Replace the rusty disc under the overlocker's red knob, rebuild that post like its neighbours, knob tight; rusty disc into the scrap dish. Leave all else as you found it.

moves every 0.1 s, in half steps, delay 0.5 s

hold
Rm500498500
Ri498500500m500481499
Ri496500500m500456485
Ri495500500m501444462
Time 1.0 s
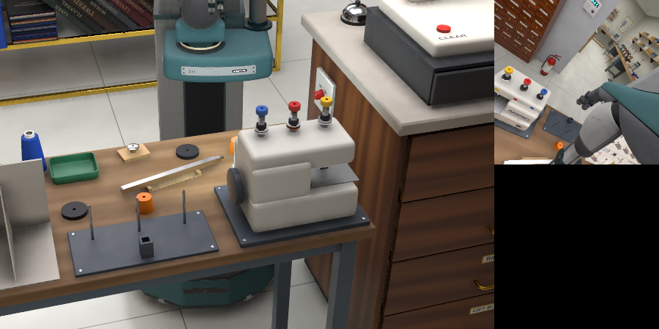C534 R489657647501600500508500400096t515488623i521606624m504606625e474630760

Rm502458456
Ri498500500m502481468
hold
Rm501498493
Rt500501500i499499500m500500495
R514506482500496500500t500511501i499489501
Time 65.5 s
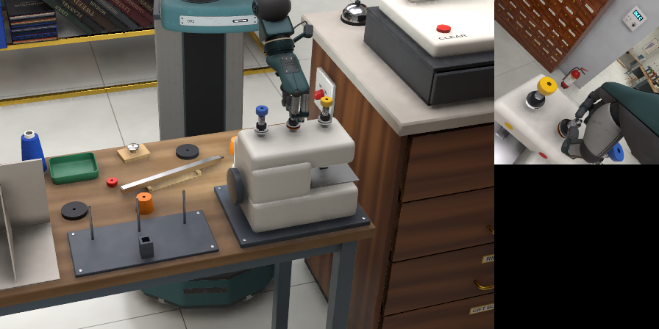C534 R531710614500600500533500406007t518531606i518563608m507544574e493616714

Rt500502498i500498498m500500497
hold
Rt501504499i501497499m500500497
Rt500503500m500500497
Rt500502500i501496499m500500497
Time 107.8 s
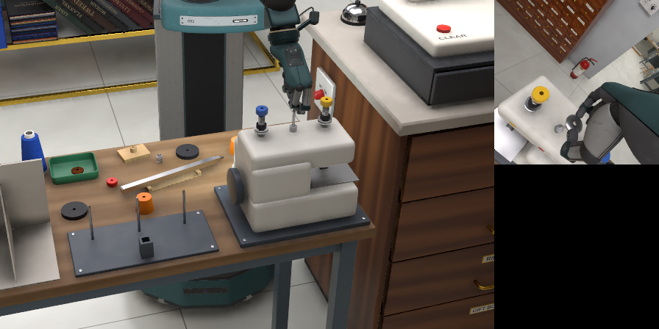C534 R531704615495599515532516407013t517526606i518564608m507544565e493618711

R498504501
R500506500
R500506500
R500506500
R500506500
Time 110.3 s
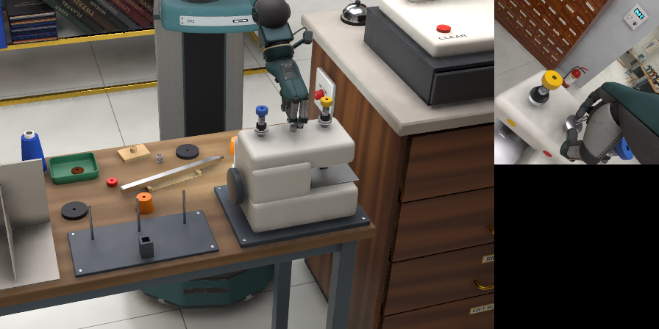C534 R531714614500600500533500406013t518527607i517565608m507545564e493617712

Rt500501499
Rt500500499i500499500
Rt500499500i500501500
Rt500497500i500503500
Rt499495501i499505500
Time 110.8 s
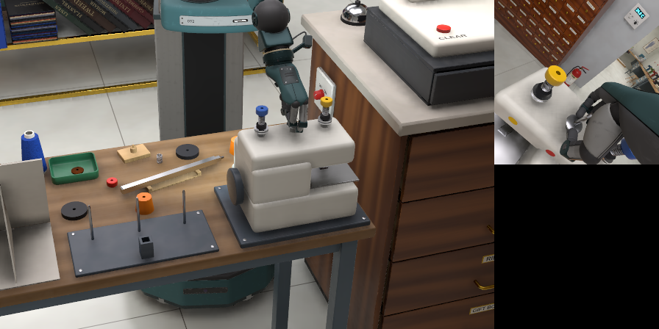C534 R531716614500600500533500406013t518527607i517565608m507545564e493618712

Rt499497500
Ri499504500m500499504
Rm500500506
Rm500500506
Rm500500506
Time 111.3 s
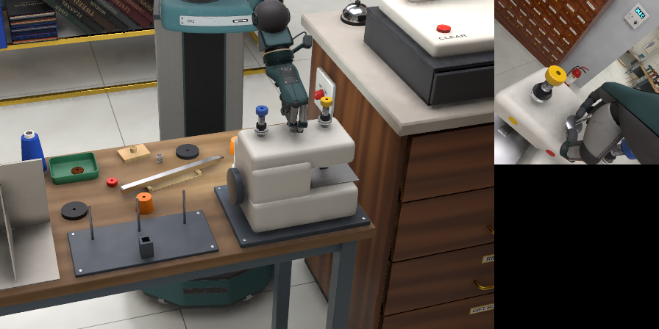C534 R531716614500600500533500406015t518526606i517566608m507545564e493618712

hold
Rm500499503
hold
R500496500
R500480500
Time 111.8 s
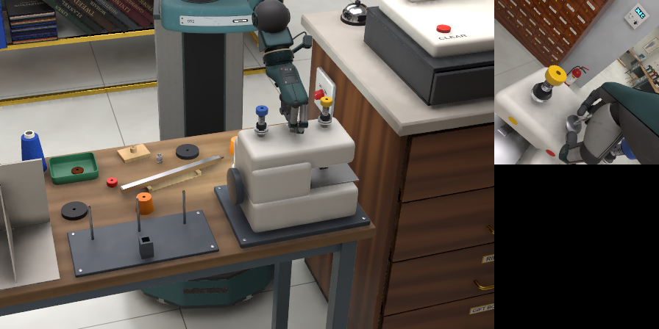C534 R531716614500600500533500406020t517523606i517571608m507544570e493618712

R500462500
R500452503
R500448500
R500446500
R501446504t500497500i500503499
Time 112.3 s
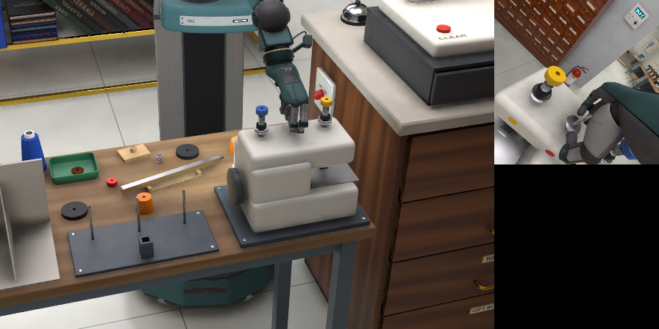C534 R531715614500600500533500406020t517523606i517571608m507543574e493617712

R502454529500498500500
R502468556500496500500
R502506573500496500500i500501500
R503544580500494500500
R504566579501494502500
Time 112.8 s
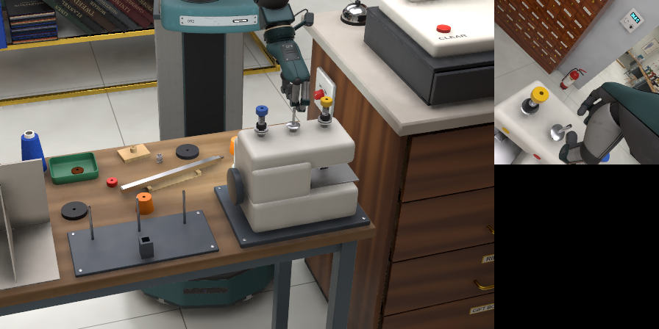C534 R531700615500600500533500406020t517522606i517572608m507543574e491612717

R506572578503494500500
R505572576500494500500
R505574574500494500500
R505574574501494502500
R505576574501492502500
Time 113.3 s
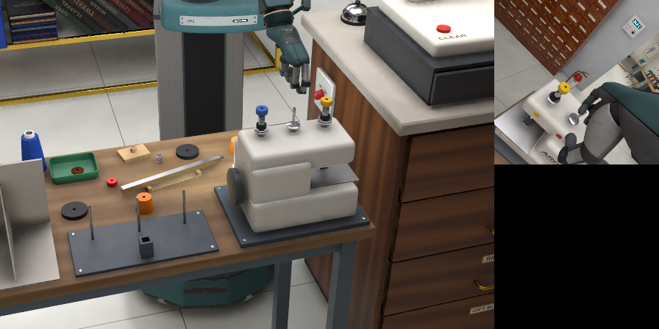C534 R531705634500600499537500407024t517520606i517574607m507543574e490605728

R505576574500492500500
R505576574500492500500
R505574574502492499500
R505574574502492499500
R505576574500490500500
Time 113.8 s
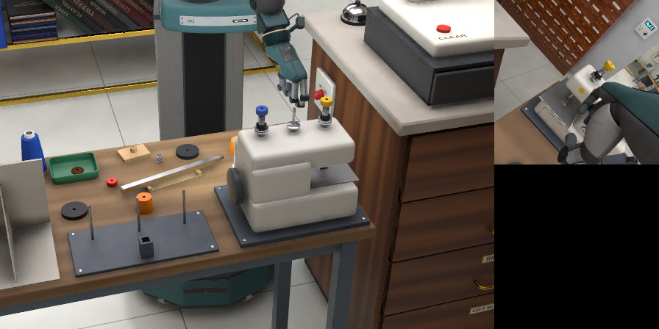C534 R532724652500600500543500410024t517520606i517574607m507543574e492604730

R504574569500490500500
R505564554500492500500
R504550535501494502500
R502526516
R502508506
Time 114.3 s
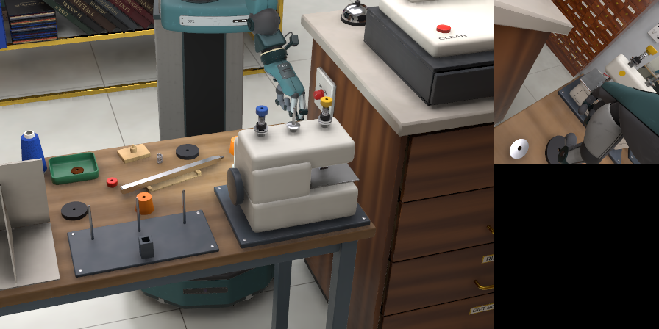C534 R533745673500600500550500413024t517520606i517574607m507543574e498609725

hold
hold
R505518504500500500500
R509536506500498500500
R509542506
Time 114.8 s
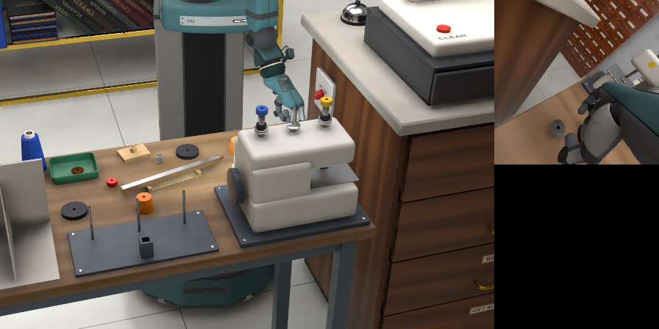C534 R534758683500600500555500416024t517520606i517574607m507543574e507618718

R504540505500498500500
R501526502
R500512500
hold
hold
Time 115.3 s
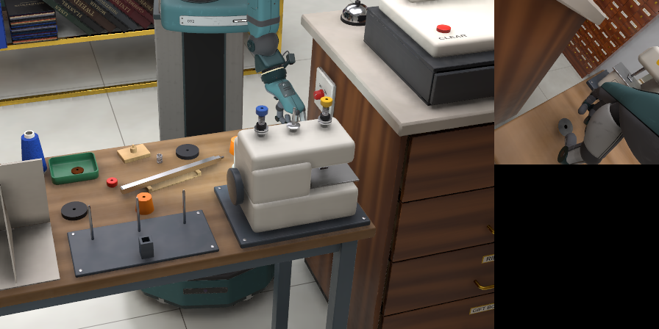C534 R535763684500600500556500417024t517520606i517574607m507543574e509622716

R500500500t500505500i500494500
Rt501511500i501488501
hold
Rt500501500i500500499
Rt499500499i500500498m500500499
Rm500500497
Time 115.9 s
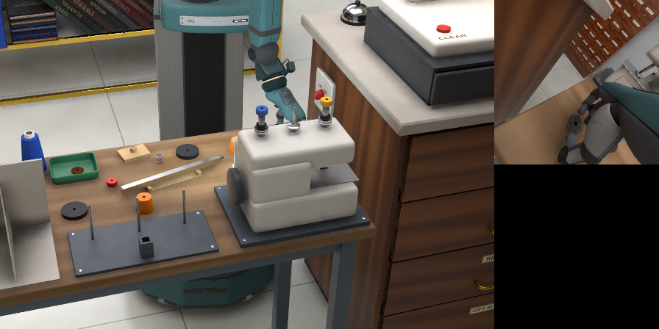C534 R535768684500600500556500417024t517520606i517574607m507543574e512627712

Rt500502499i500497499
Rt501503499m500500497
Ri500497499m500500497
Rm500500497
Ri500497499
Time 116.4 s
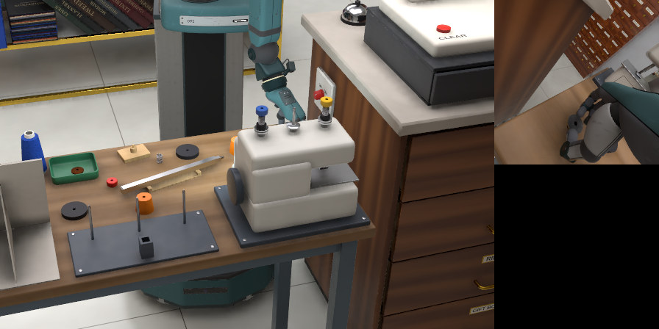C534 R536768684500600500556500417014t517526606i517567607m507543573e512627712

R500498500m500501498
R500488500t500503499
R500476500i501496499
R500468500
R499462498t500505499i501495499m500500498
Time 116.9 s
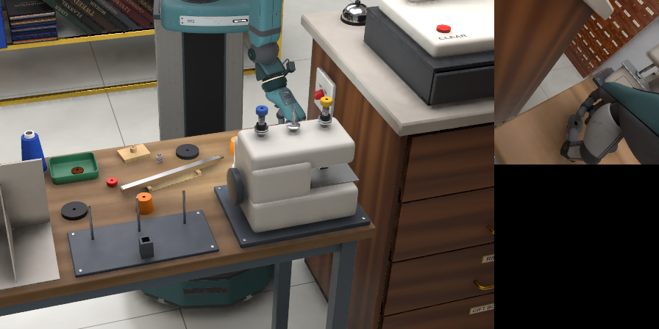C534 R536768684500600500556500417013t517527606i517566607m507543568e512627712

R498446484500502500500
R498430467501506502500t500506498i500494498m500500497
R496424448503508500500
R495426434503510500500
R495426426501510502500
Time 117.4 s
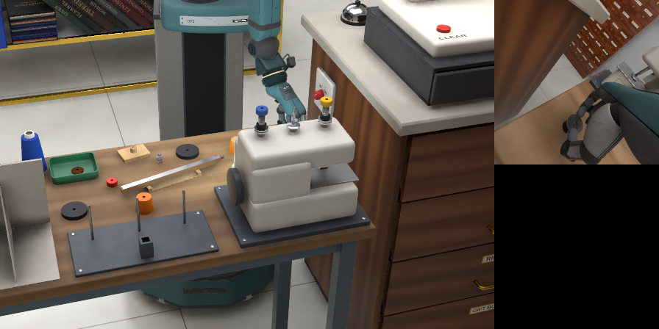C534 R536762684500600500556500417013t517527606i518566607m507544567e509621716

R494424425501510502500
R494424425504510502500
R494426425504508502500
R494428425501508502500
R492426426501508502500
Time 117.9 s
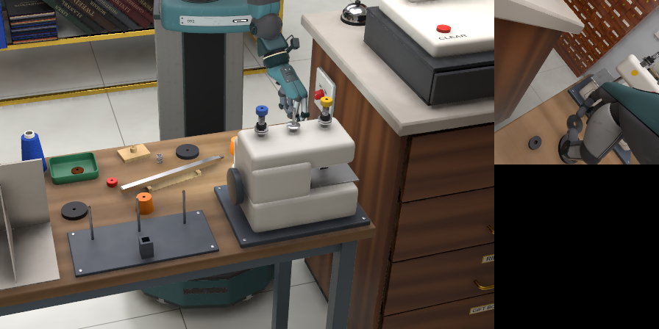C534 R535745673499600501551501414013t517527607i517566607m507544564e500610724

R494426425501508502500
R492426423501508502500
R492428423501506502500
R492430423504506502500
R493436418505508504500
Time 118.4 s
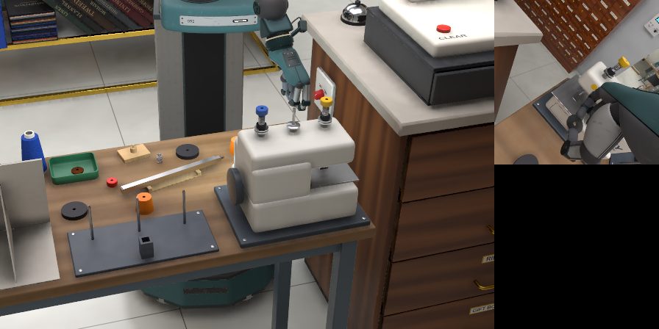C534 R534722651498600504543505410013t517527607i517566607m507544564e492605729

R494448415507508502500
R494488422508506504500
R496526438508504504500
R495534464
R496522488
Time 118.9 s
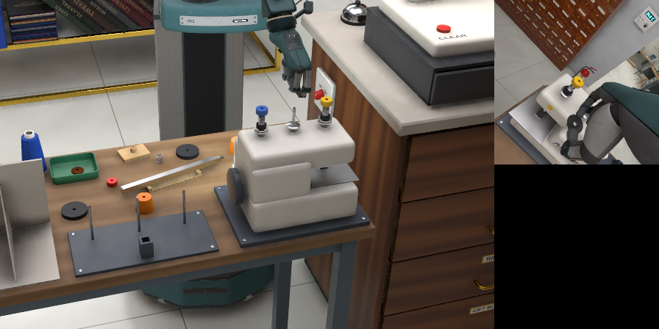C534 R532702630497600508536509407013t517527607i517566607m507544564e491608723

R498508501500500500500
R501504502500500500500
hold
R500498500
hold
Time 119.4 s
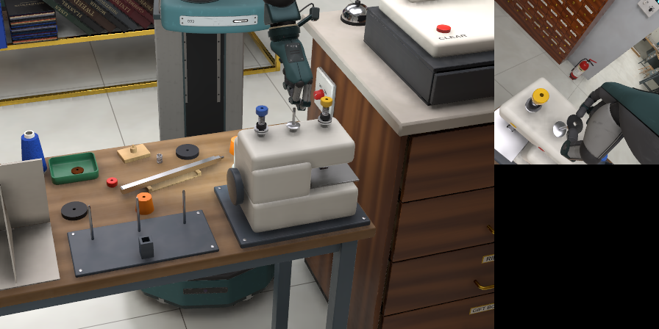C534 R531703615495599515532516407013t517527607i517566607m507544564e493617712

hold
R500502500504500502500
R499504498510500503500
R499506498510500503500
R500508500
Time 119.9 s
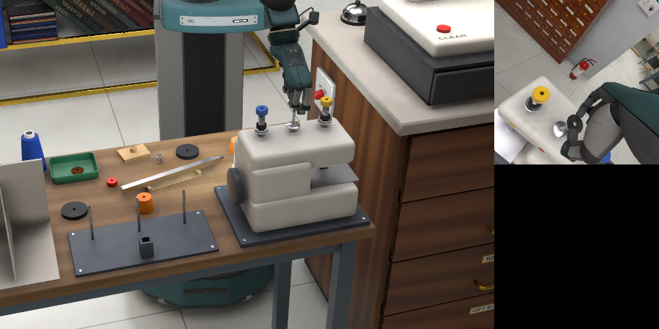C534 R531704615495599515532515407013t517527607i517566607m507544564e493618712

R498506501
R498504501
R500506500
R502510499
R500510497
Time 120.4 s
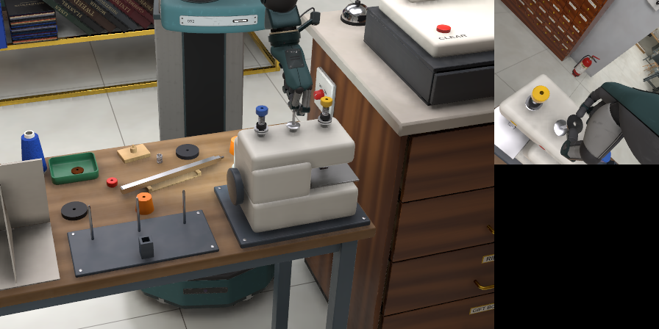C534 R531704615493598520532521408013t517527607i517566607m507544564e494620710

R500510497
R500510500497500500500
R500512500490500497500
R498512501486500495500
R498510504481500494500
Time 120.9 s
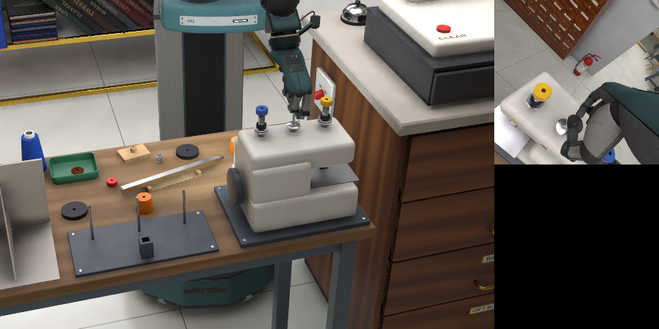C534 R531707615493598520532521408013t517527607i517565607m507544564e494621709

R498512504480500493500
R500510503482500493500
R498510501489500496500
R498510501493500498500
R500512500
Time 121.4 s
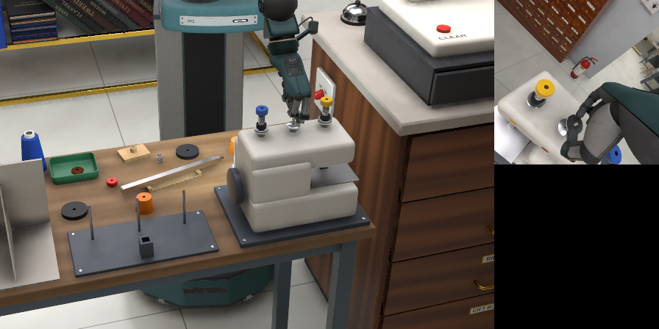C534 R531710615496599512533513406013t517527607i518565607m507544564e493618711

R500512500
R500512500
R500510500
R498508501
hold
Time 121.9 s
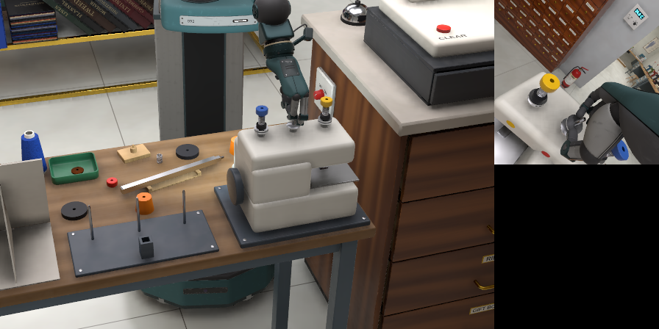C534 R531713615500600500533500406013t517527607i518565607m507544564e493617713

R500502500
hold
hold
Rt500503499i500497500
Rt501500500i500499500
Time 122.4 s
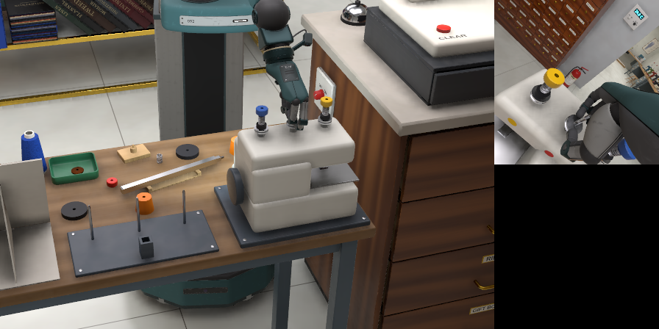C534 R531715615500600500533500406013t517527607i517565607m507544564e493617712

Rt500498500i500502500
Rt500495501i500504499
Rt499495501
Rt499497500i499503500m500500502
Rt500500499m500499506
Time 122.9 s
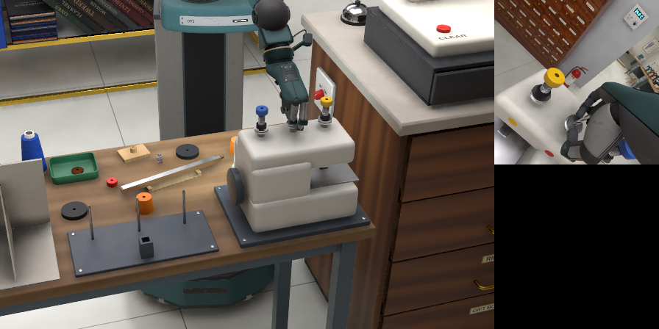C534 R531715615500600500533500406013t517527607i517566608m507544564e493617712

Rm500499507
Ri500501500m500499507
Rm500500505
hold
hold
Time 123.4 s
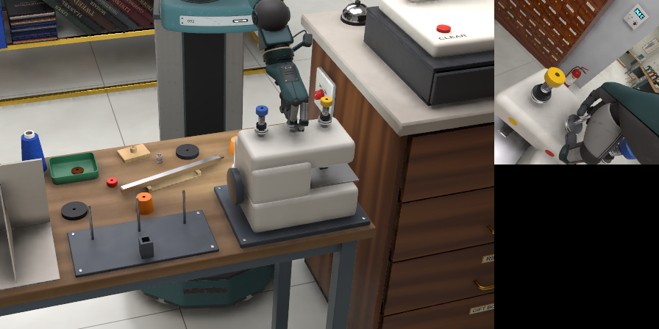C534 R531715615500600500533500406020t516522607i517570607m507544566e493617712

R500482500
R500462500
R498452501
R498450501m500500501
R500450500
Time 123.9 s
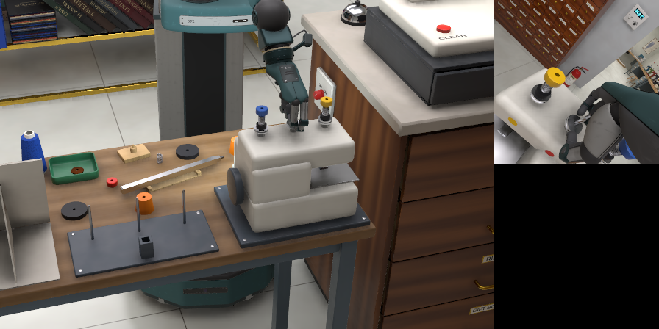C534 R531715615500600500533500406019t517523607i517571607m507543573e493617712

R501450504
R502456529500498500500
R502470556500496500500
R504506575500496500500
R503546580501494502500
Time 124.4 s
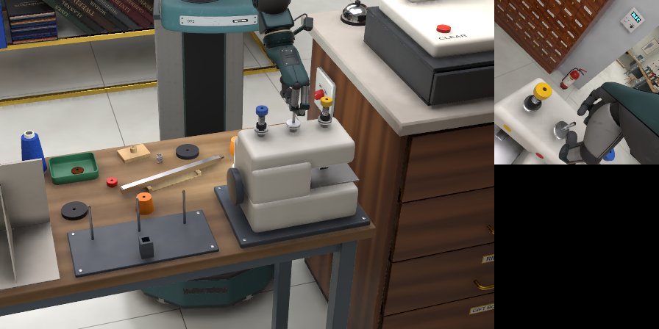C534 R531703615500600500533500406019t517523607i517571607m507543574e492613716

R504566579501494502500
R505572576502494499500
R505574576502494499500
R505576574501492502500
R504576572501492502500
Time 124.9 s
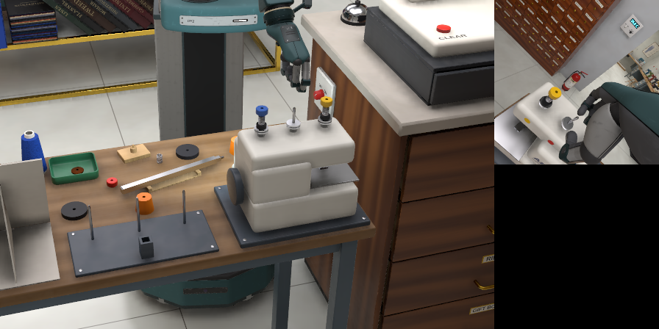C534 R531702630500600499536499407019t517523607i517571607m507543574e490605727

R505576574502494499500
R505576574502494499500
R505576574500492500500
R505576574500490500500
R504576572500490500500
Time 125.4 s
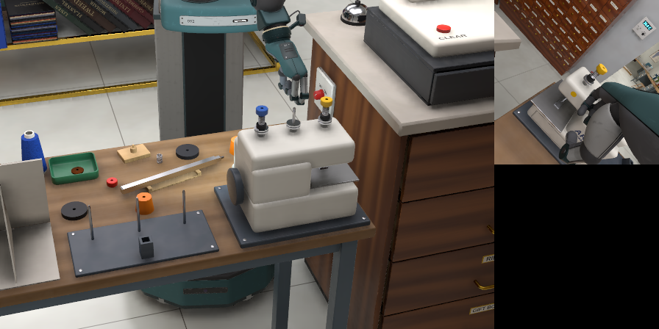C534 R532722650500600500543500409019t517523607i517571607m507543574e492605729

R504576572500490500500
R504574569502490499500
R505564554502492499500
R504550535
R503528518500498500500
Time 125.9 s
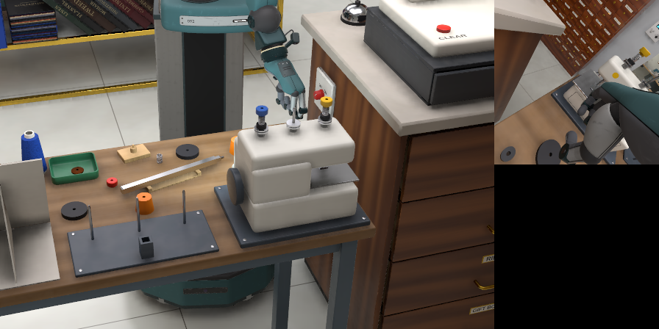C534 R533743671500600499549500413019t517523607i517571607m507543574e499610724

R502508506
hold
hold
R506520501500498500500
R511542502
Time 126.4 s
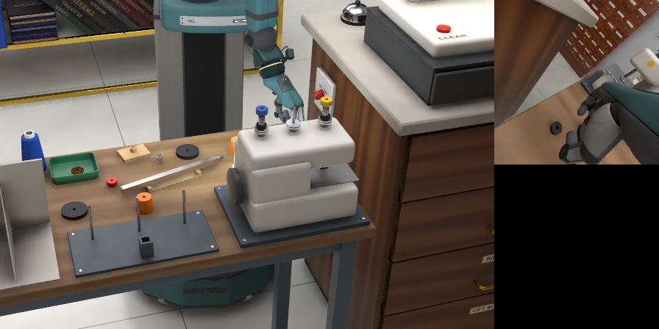C534 R534759683500600500554500416019t517523607i517571607m507543574e507619717

R510548503
R504542502500498500500
R501526502
R500512500
hold
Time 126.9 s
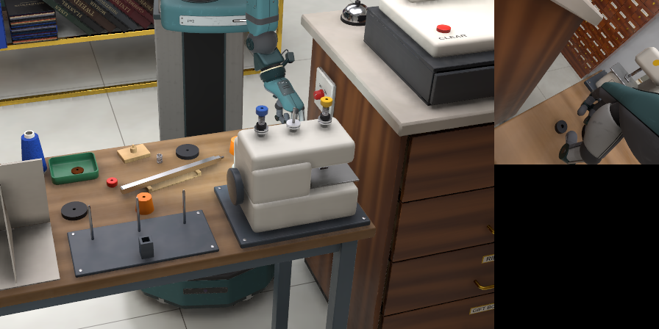C534 R535763683500600500555500417019t517523607i517571607m507543574e510623714

R500500500
Rt501506500i501495501
Rt501512500i501489501
Rt500509500i500494500
Rt500501499i500499499m500500499
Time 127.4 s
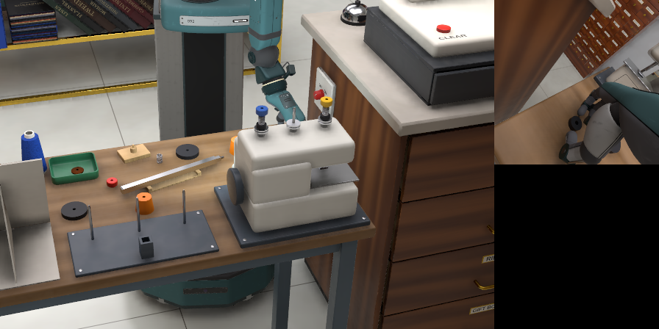C534 R536770683500600500556500417019t517523607i517571607m507543574e513629711

Rt500500498i500499498m500500497
hold
Rt500503499i500497499m500500497
Ri500497499m500500497
Rt500504499m500500497
Rm500500497
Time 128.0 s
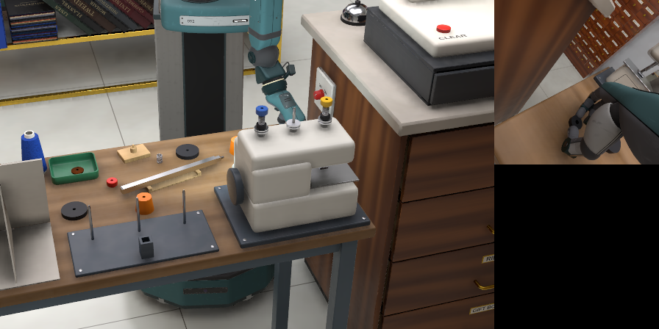C534 R536769683500600500556500417008t517531607i517565608m507543574e513629711

Rt501503499i501497499m500500497
R500498500m500500497
R500484500i501496499m500500497
R500468500t500503499i500496499m500500497
R498460501
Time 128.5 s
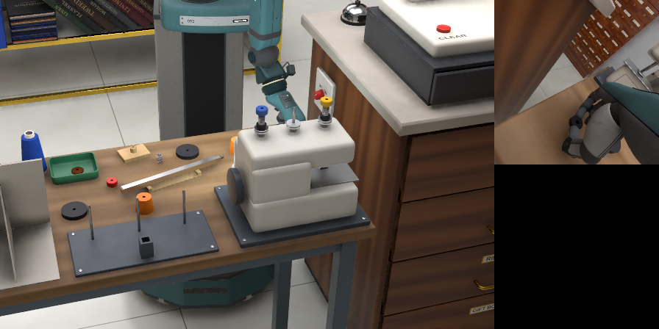C534 R536770683500600500556500417007t517531606i518564607m507543569e513629711

R499456498
R500442483500504500500t500504499m500501499
R498430467503506500500
R496426448501508502500
R495424434501510502500
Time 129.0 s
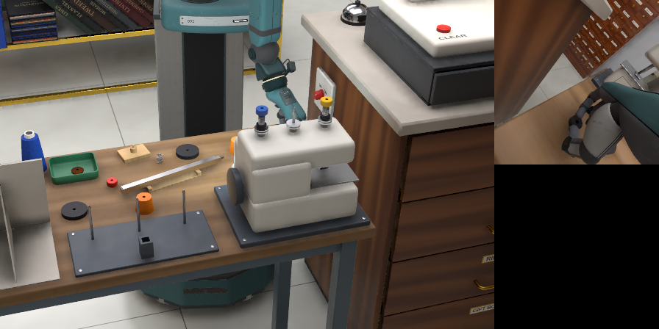C534 R536766683500600500556500417007t518531606i518563607m507543565e511626713

R493424428501510502500
R495424426501510502500
R495426426501510502500
R492426426501508502500
R492426426501508502500
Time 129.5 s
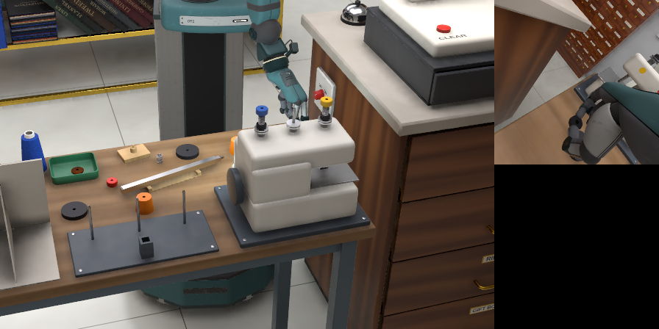C534 R535747675500600500552500415008t518531606i518563607m507544563e500611724

R492426426501508502500
R494426425501508502500
R494426425501508502500
R494428425501508502500
R492430423501506502500
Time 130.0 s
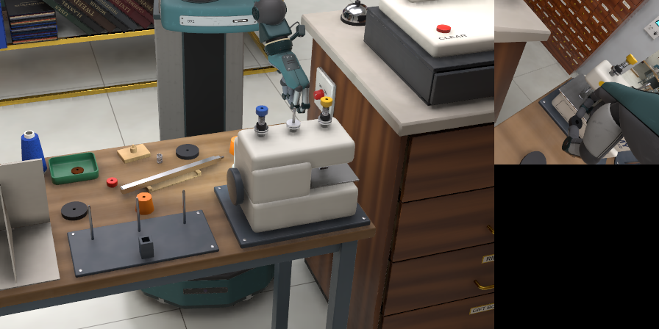C534 R534726655499600502544503410008t518531606i518563607m507544563e493605729

R492436419501506502500
R493448418504508502500
R492486423507506502500
R495526436505504504500
R497534462
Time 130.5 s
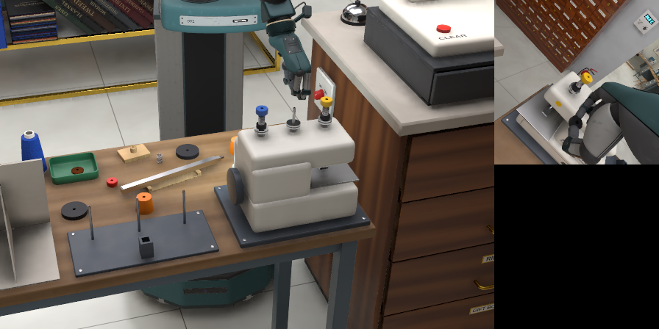C534 R532706634498600505538505407008t518531606i518563607m507544563e491606726

R497524490500502500500
hold
hold
hold
R500502500
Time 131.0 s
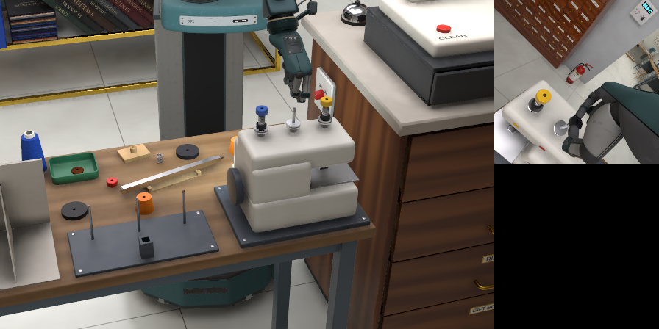C534 R531702615496599510533511406008t518531606i518563607m507544563e493616713

R501504502
R500506503
R500506503
R500504500
R500506500
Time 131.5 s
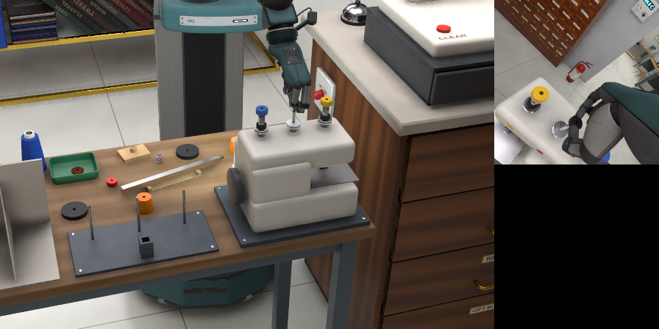C534 R531704615497599510532510406008t518531606i518563607m507544563e493616713

R500506500
R500506500
R500508500
R502510499
R500510497
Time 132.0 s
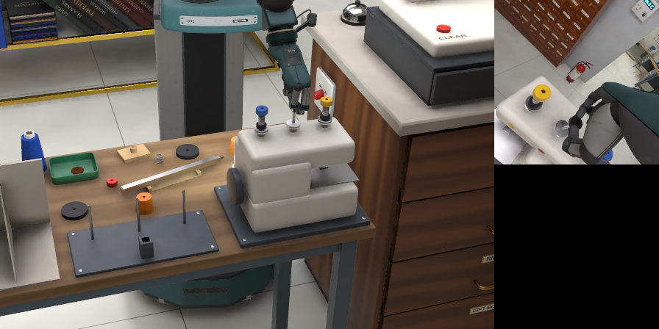C534 R531705615497599510532510406008t518531606i518563607m507544563e493617713

R500510497
R500512500497500500500
R500512500493500498500
R498510501490500497500
R500510503490500497500
